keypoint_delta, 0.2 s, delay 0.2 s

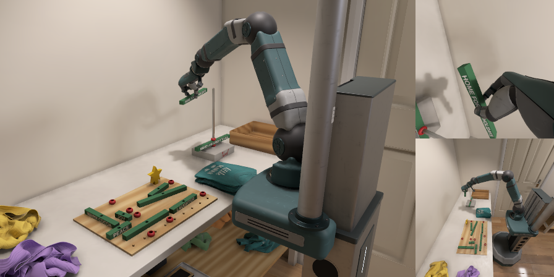R -69 318 1478, 24 82 53, -91 -1 42, 7, tips 15 32 125, 15 62 126, 7 45 62. Base. Camera 1371, 0 33 94, 100 0 0

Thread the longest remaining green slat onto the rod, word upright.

R557449551505508479520509479t501511497i502489497m500500500 B500500500
